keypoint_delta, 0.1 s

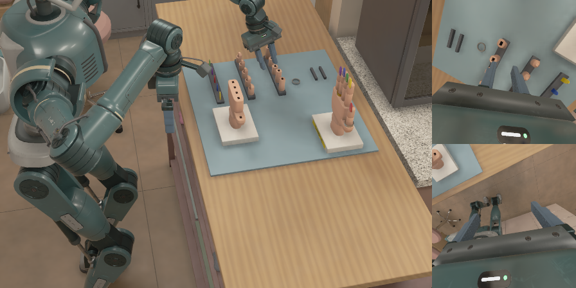R -109 996 1114, 0 100 0, 3 0 -100, 110. L 161 1233 1601, 28 95 -13, -87 19 -45, 32. Base. Camera 2215, 0 70 71, 100 0 0

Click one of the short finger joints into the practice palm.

L492500513500500501500500502 B504497493
